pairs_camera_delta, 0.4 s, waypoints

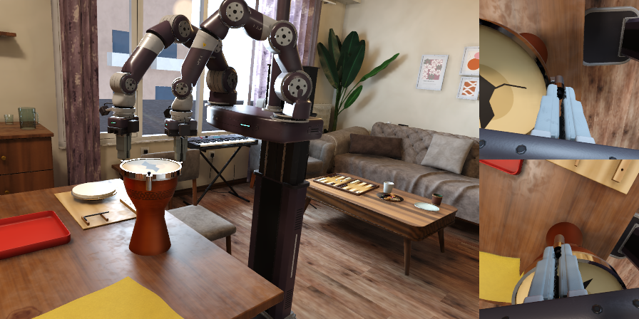R -371 -16 1091, -8 97 24, 31 -20 93, 8. L -197 -10 1126, -7 96 26, 88 -6 47, 9. Base. Camera 575, 8 -97 -24

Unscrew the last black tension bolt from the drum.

R: position x=+0 y=+0 z=+0 rotation rx=+3.8 ry=-49.2 rz=-12.1 grip=-8 | L: position x=+0 y=+0 z=+0 rotation rx=+3.9 ry=-49.0 rz=-12.4 grip=-9 | base forward=+0 left=+0 turn_left=+0.0
